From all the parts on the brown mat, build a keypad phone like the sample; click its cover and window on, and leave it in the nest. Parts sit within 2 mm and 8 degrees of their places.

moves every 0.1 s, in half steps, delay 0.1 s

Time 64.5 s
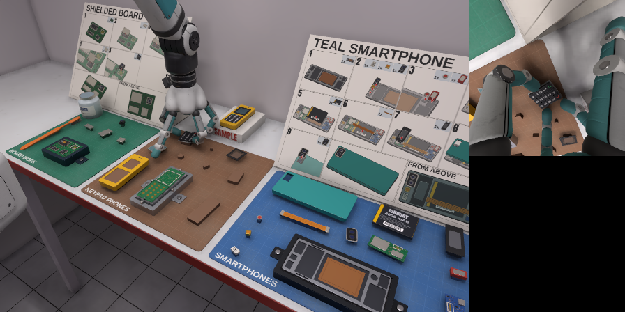C535 R471616433500600500595500468046t500469632i613463629m519525632r482525632l389464631e444477370

Rt500504500m497497500r503496500
hold
Rm497496500r503496500
Rt500503500m498496500r503496500
Rt500505500m498496500r503496500
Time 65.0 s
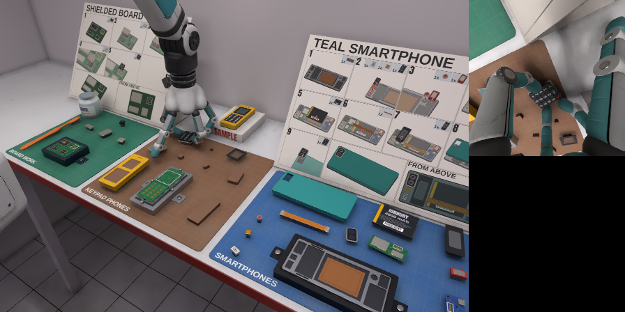C535 R471616433500600500595500468037t500473632i613463629m515522632r485521632l388463630e444477370

Rt500501500m501500500r500499500
Rt500502499i498501502m499499499r500499499l501500501
Rt500502498i497501503r500498498l503501502
Ri496502504l503501503
Rm500498499l503501503
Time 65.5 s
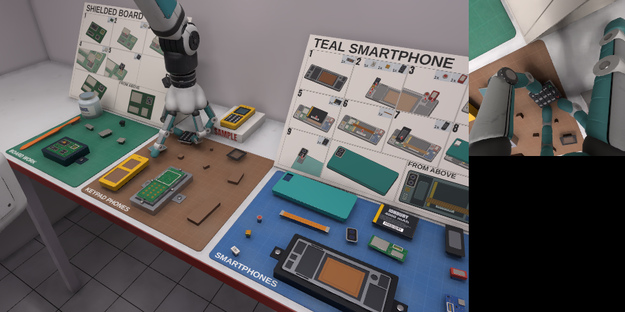C535 R471616433500600501595500468036t500473633i612464630m515522633r486521633l389464631e444477370

Ri497501502l505502504
Rl502501502
hold
R500492496i496501503l501500501
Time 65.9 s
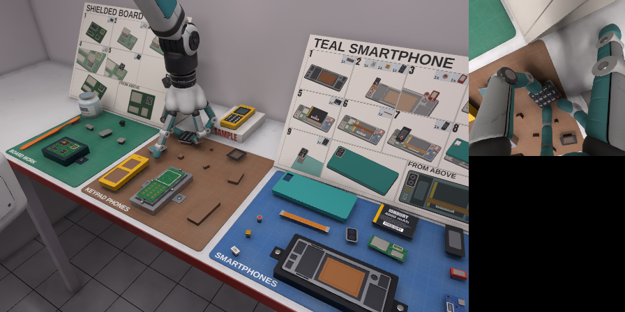C535 R471616433500600501595500468036t500473633i607465634m515522633r486521633l394465635e444477370

R500486494l501500500
R497474482
R494466466502502499500
R489468444502506499500
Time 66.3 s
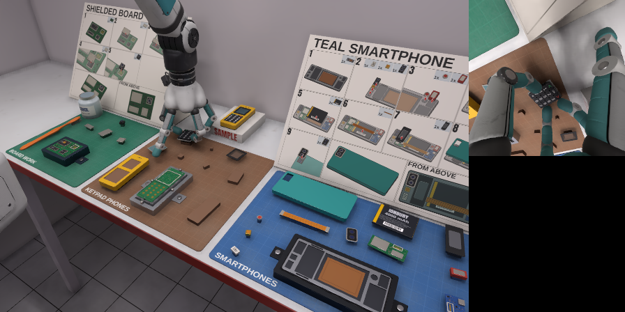C535 R471612431500600501595500468036t500473633i604466636m515521633r486521633l396466637e443471367

R485478422500508500500
R481488405498510501500
R479494395498510501500
R479498388500510500500
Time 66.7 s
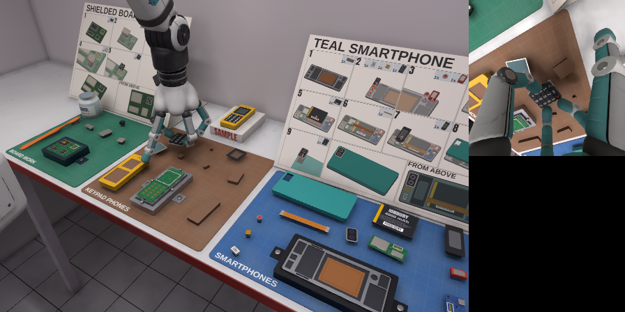C535 R468608416500600501593500463036t500473633i604466637m515521633r486521633l398467638e442463361

R479500388500510500500
R478502393498510501500
R481504398498510501500
R484506414500510500500
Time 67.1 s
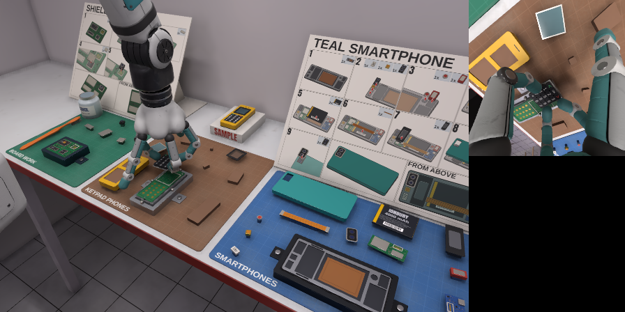C535 R463609391500600501589500455036t500473633i604466637m515521633r486521633l398467638e442453351

R487508432500508500500
R490506457
R495504476498502501500
R498502490
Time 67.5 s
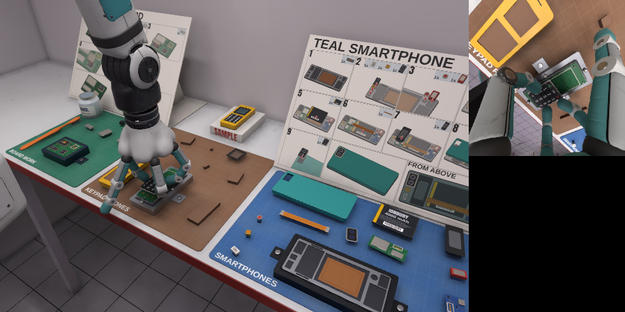C535 R460610379500600501587501451036t500473633i604466637m515521633r486521633l398467638e442452348

R500502496
hold
hold
hold
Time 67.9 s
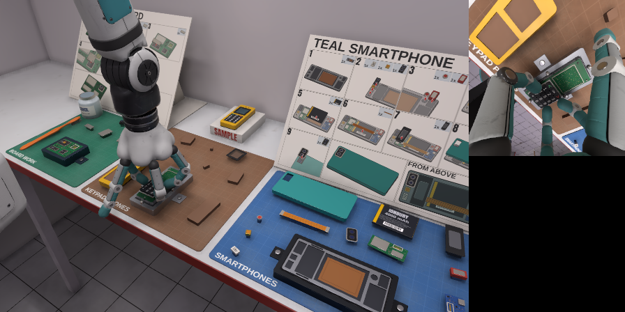C535 R460611378500600501587500451036t500473633i604466637m515521633r486521633l398467638e443452349

R499502498
R499504498
R499504498
R501504497
hold
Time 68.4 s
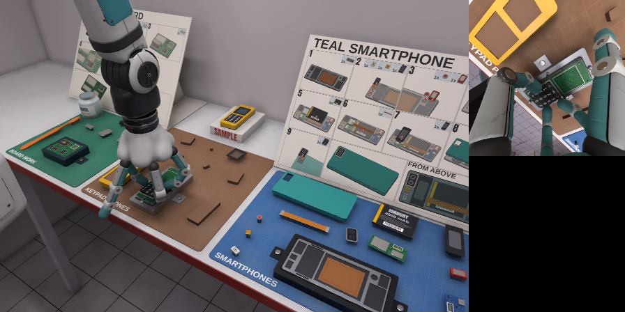C535 R460612377500600501587500451036t500473633i604466637m515521633r486521633l398467638e443453349

hold
R499500498
hold
hold
hold
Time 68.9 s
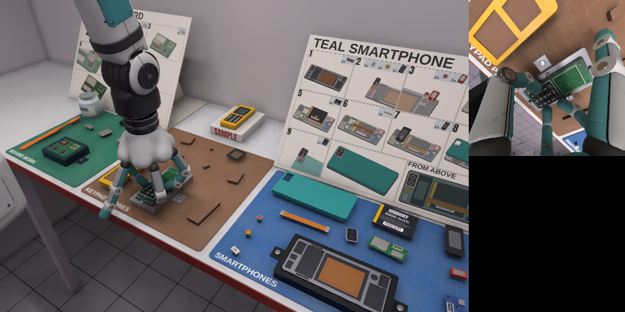C535 R460612377500600501587500451036t500473632i604466637m515521632r486520632l397466638e443453349

Rt500501499r499498499l496499497
Rt500501500m500499500r500499500l499500499
Rt500499500m500501500r500501500l500499500
Rm501501500l501500500
Rt500498500r499501500l499500499
Rm501501500r499501500
Ri504499497m501501500r498502500l495499496
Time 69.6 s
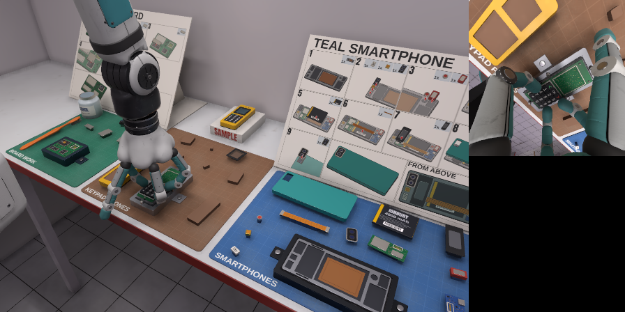C535 R460612377500600501587500451039t500471632i604466637m516522632r485521633l398467638e443453350

Ri507498495l492497494
Ri507498494l492497493
Ri505498495l493498494
Ri503499497r499500500
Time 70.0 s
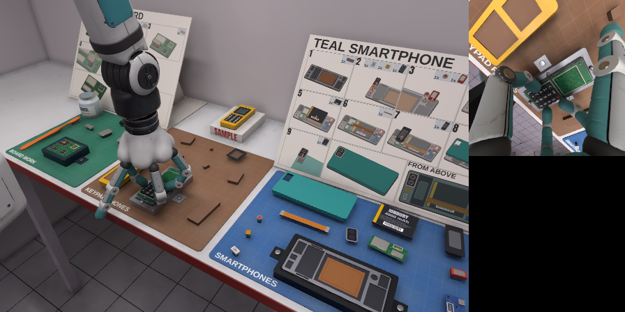C535 R460612377500600501587500451041t500471632i610464632m516523633r484523633l391464632e443453349

hold
R499496498
R500490500t500499500i501500499m501501500r499501500
R498484511500502500500
R497482525500506500500
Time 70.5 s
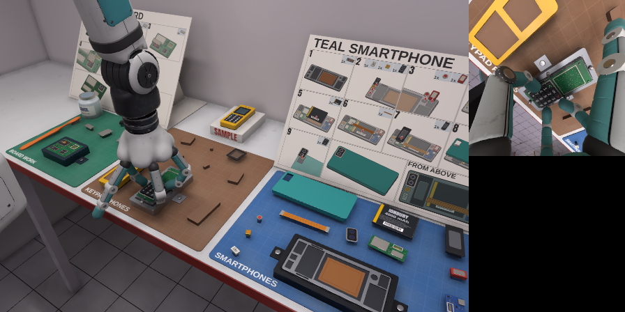C535 R460611378500600501587500451042t500471632i612464629m517523633r483523633l388464630e443452349

R494486545500510500500
R491492561500514500500
R485498574500516500500
R484500583500516500500
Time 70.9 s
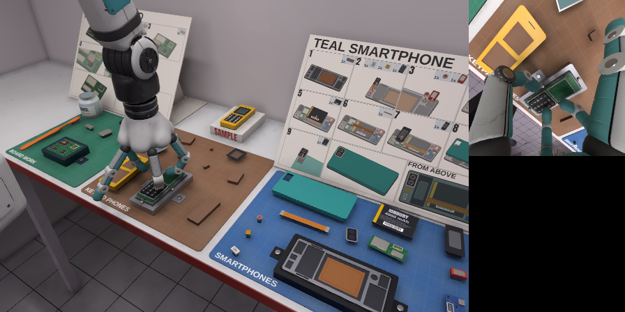C535 R459609387500600500584500445044t500470632i613464629m517524633r482524633l388464630e440453351

R486502587500516500500
R486504587503516501500
R486508582503516501500
R488508575500516500500
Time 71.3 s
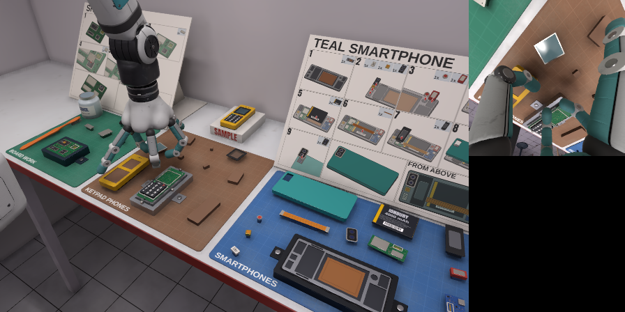C535 R455610405500600500576500435044t500470632i613464629m517524633r482524633l388464630e437458359

R490508559500514500500
R493506543503510501500
R496504523
R499502509502502499500
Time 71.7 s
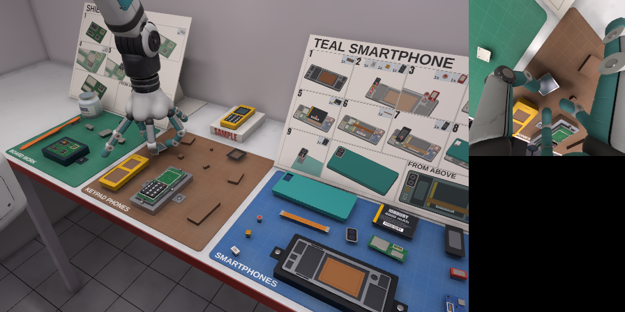C535 R453612418500600500569500428044t500470632i613464629m517524633r482524633l388464630e435464365

R501500502
hold
hold
hold
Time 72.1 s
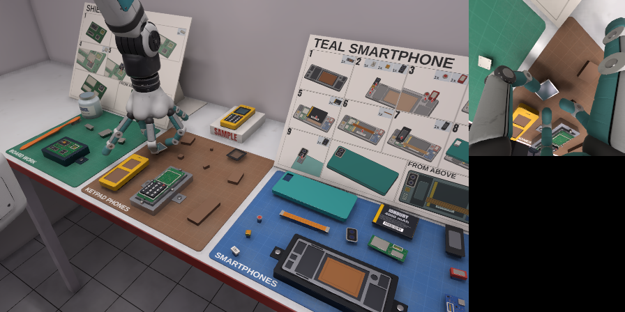C535 R453612420500600501569500427044t500470632i613464629m517524633r482524633l388464630e435465366

R499506498
R499514498
R501516497
R502512499
R501508497
